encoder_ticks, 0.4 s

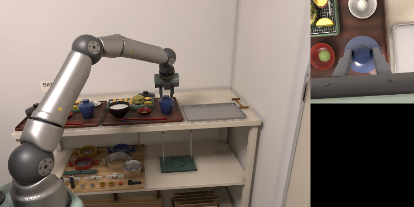R joints -18 41 -26 72 40 59 -64, 719 98 916, 28 29 -91, 72 -69 0, 39. Torso joints 383. Base. Camera -138 -672 1333, 66 65 -37, 69 -72 -4
1840,2510,1750,2863,2507,2720,1320,39,383,0,0,2048

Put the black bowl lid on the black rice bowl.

1827,2503,1747,2821,2494,2746,1371,39,383,0,0,2048
